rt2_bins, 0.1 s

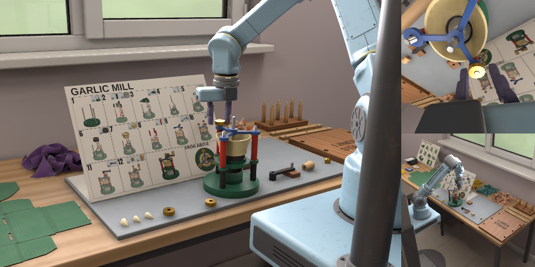R 535 29 947, -1 0 -100, 28 96 0, 35. Base. Camera -412 693 1252, 81 -50 -29, -52 -85 1

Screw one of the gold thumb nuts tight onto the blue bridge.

0 128 128 128 128 128 128 191 128 128 128
